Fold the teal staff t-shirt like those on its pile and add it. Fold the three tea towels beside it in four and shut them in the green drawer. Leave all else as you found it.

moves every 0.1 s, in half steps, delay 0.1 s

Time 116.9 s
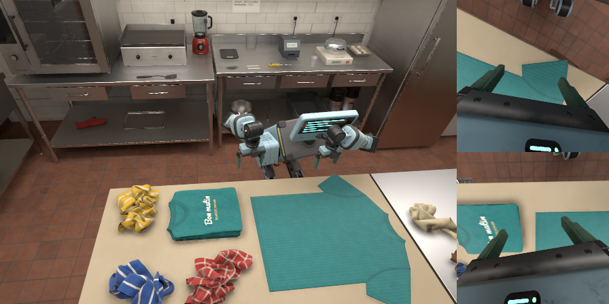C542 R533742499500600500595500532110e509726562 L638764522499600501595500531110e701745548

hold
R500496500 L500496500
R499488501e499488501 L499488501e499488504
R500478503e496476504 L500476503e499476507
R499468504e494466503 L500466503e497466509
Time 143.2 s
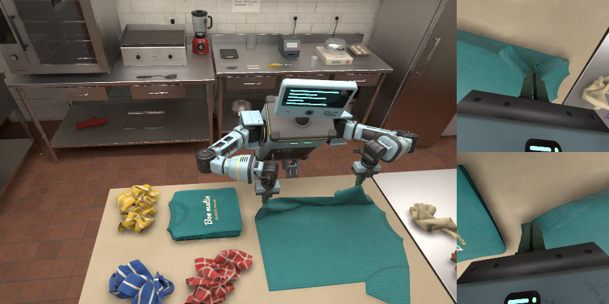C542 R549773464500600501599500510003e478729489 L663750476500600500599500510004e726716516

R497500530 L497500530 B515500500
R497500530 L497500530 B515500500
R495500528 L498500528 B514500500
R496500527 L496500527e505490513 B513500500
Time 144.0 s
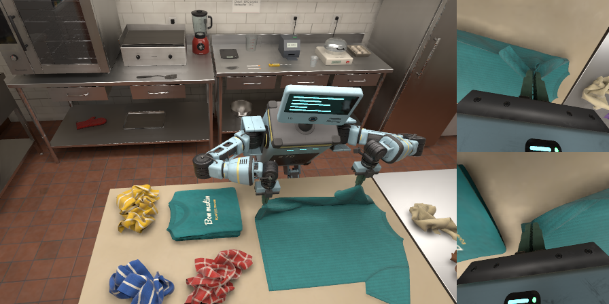C542 R549773464499600501599500510003e476729481 L663750476500600500599500510004e730715509

R496498521 L498500523e503496508 B510500500
R498500520 L498500520e503494508 B509500500
R498500517 L498500517e504498507 B508500500
R498500514 L499500516e502500504 B508500500
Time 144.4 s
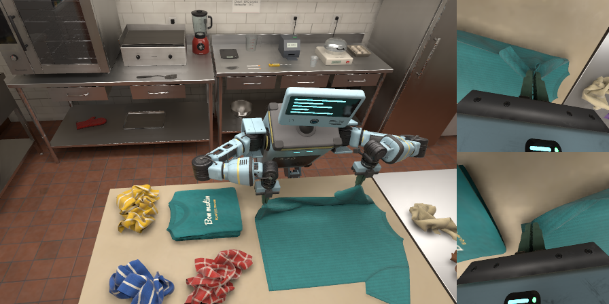C542 R549773464499600501599500510003e475729477 L663750477500600501599500510004e732714506

R498500514 L499500513 B508500499
R499500513 L499500513 B506500499
R500500511 L499500510 B505500500
R500500511 L499498510 B505500501
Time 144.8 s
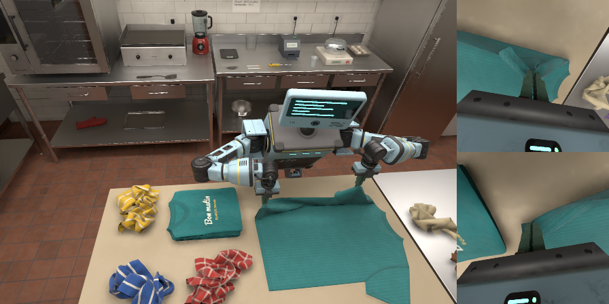C542 R549773464499600501599500510003e475729476 L663750476500600501600500510004e732714504

R499500507 L499500507 B504500500
R499500504 L499500504 B503500500
L499500504
hold
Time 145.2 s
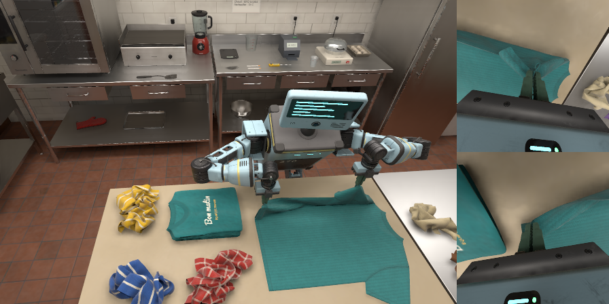C542 R549773464499600501599500510003e475729474 L663750476500600501599500510004e733714503

L501500501
hold
hold
hold
hold
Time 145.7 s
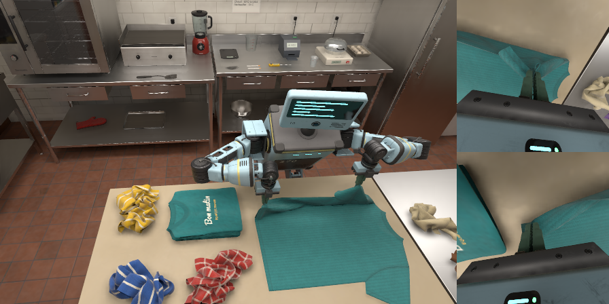C542 R549773464499600501599501510003e475729474 L663750476500600501599500510004e733714503

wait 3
R500502494504500501500 L501502487504500501500
R501504487508500500500 L504504473508500500500
R502506480513500501500 L506510456513500501500
R502508477517500502500 L507514446517498502500
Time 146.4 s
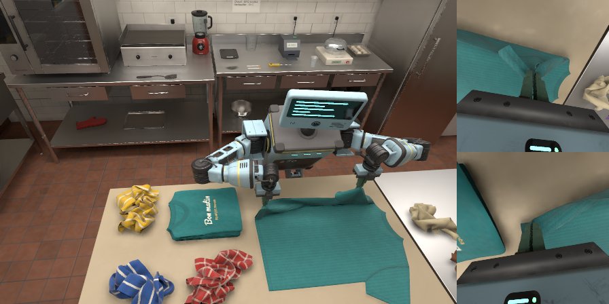C542 R549774462499600505599500510003e475729473 L664751472500600505600500510004e732715501

R502510474517498502500 L507516443518498501500
R502510474517498502500 L507518443518500501500e479508467
R502510474517500502500 L506520445517500502500e478490474
R504512473517500502500 L506522445517500502500e477492472
